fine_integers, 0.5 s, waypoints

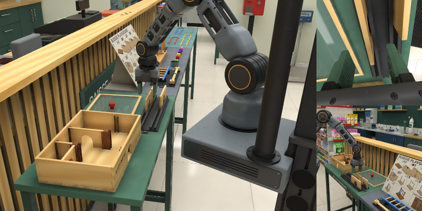R 512 -89 101, 0 0 -100, -91 -41 0, 52. Base. Camera -223 924 600, 51 -76 -41, -83 -56 1
51249,-8941,10082,-26395,17006,69,5217,0,0,0

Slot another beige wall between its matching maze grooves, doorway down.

51712,-10109,6400,-26416,16977,33,2617,7,0,-1
